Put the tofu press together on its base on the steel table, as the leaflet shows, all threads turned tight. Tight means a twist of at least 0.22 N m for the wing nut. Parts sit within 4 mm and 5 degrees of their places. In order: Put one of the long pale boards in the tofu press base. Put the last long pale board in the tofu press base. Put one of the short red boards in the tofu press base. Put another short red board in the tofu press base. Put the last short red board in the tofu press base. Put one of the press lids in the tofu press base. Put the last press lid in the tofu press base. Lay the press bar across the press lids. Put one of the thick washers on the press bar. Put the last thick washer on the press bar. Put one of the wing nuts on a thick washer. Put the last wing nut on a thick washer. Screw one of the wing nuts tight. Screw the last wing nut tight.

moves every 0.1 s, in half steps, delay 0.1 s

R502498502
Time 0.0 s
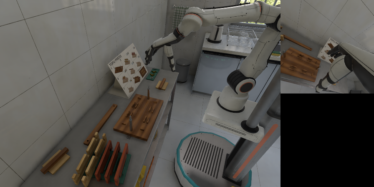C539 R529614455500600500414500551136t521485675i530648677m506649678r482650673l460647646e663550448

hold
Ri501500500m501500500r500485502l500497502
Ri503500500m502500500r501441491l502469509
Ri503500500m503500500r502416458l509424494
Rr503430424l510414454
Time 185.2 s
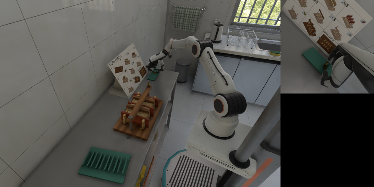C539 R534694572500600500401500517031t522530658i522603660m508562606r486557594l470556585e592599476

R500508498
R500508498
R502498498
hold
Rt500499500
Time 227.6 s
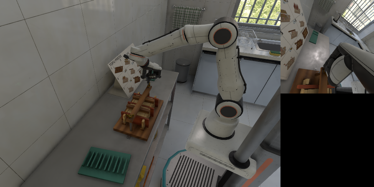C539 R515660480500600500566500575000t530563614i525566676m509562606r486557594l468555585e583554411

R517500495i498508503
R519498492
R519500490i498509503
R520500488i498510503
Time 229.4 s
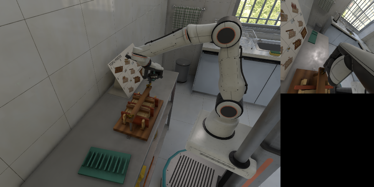C539 R518660480499600501566500575000t530563614i525567677m509562606r486557594l468555585e585553410

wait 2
R507500495
R511500492498500498500
R512500490i500499500
R513500485
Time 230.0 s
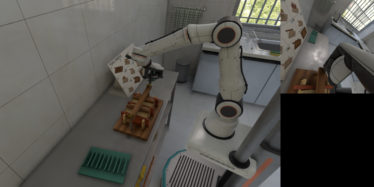C539 R518660480499600500566500575000t530563614i525567676m509562606r486557594l468555585e586553410

R513500485
Ri499500500
Ri499501500
hold
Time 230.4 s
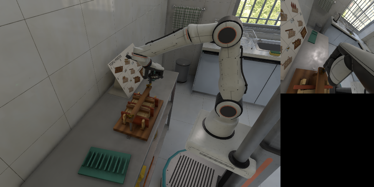C539 R518660479499600501566500575000t530563614i525567676m509562606r486557594l468555585e586553410

hold
R507500493i499502501
R500500498i499503501
R494496501i499502501
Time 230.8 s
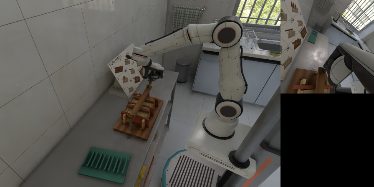C539 R518660479499600500566500575000t530563614i525567677m509562606r486557594l468555585e586553410

R491488504
R493472503
R498460500
R509456496500492500500i500501500
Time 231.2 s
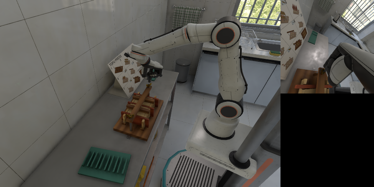C539 R516656480500600500566500575000t530563614i525567677m509562606r486557594l468555585e585554410

R519458492500482500500
R530464488500474500500
R536466485500468500500
R540468484500466502500
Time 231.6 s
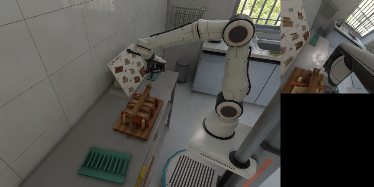C539 R521647478500600500554500584000t530562614i525565676m509562606r486557594l468555585e594551406

R540466484502466502500
R540466484502466500500
R539466482500464500500
R539468482500464500500
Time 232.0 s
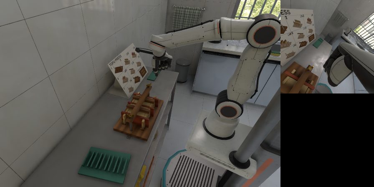C539 R529640475500600500530500595000t530562614i525565676m509562606r486557594l468555585e611549398

R540466484500466500500
R538466485500466500500
R538468485500466500500
R534472485500470500500
